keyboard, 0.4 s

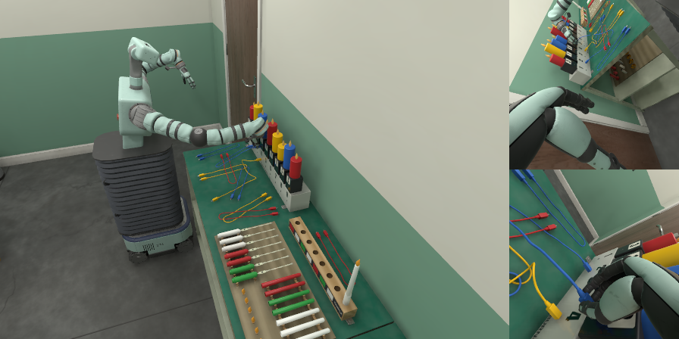R 12 944 1464, 19 98 7, -35 0 94, 7, tips 13 30 104, 20 49 104, 5 50 105. L -432 837 2043, 15 98 13, -68 0 73, 81, tips 13 10 103, 18 -89 104, 3 -90 105. Base. Camera 1076, 0 60 80, 100 0 0

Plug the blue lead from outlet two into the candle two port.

R> d3 r1 q2 x7 thumb 0 6 -4 index -1 -4 -1 middle 0 -3 -2
